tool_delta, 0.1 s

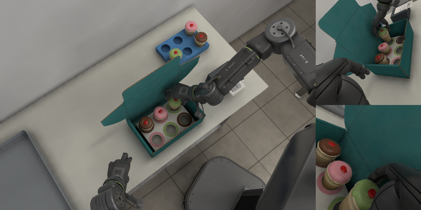R 75 1027 383, -13 99 6, -92 -14 37, 52, tips 13 6 105, 20 71 105, 6 71 105, -8 35 50, -18 34 45. L -99 901 82, 1 100 0, -10 0 -100, 79, tips 13 7 104, 20 -85 106, 5 -85 106, -8 -34 56, -18 -32 50. Base. Camera 1139, 0 94 33, 100 -1 0

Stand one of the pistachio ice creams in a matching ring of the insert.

R500498515500500500485t500505500i500499500m500497500r500500500l500500500 L500500500500500500499t500500500m500500500r500500499l500500500 B500500500
